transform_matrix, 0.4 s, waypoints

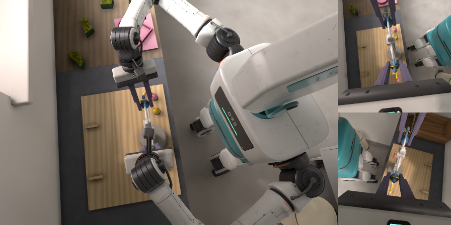R 368 -183 1136, 6 47 -88, 99 -12 0, 31. L 409 -32 1137, -10 -33 -94, -96 27 1, 31. Base. Camera 394 74 1915, -11 -24 -96, -91 41 0
right matrix: 0.110 0.992 0.056 0.368 0.876 -0.123 0.467 -0.183 0.470 -0.003 -0.883 1.136; gripper: 0.031
left matrix: -0.251 -0.963 -0.099 0.409 -0.905 0.270 -0.328 -0.032 0.342 0.007 -0.940 1.137; gripper: 0.031
base: 0.000 0.000 0.000

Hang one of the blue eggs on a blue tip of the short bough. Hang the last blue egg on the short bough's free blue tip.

right matrix: 0.110 0.992 0.057 0.372 0.875 -0.124 0.469 -0.170 0.472 -0.002 -0.882 1.126; gripper: 0.048
left matrix: -0.251 -0.963 -0.098 0.405 -0.905 0.269 -0.329 -0.045 0.343 0.006 -0.939 1.126; gripper: 0.048
base: -0.001 0.000 0.000
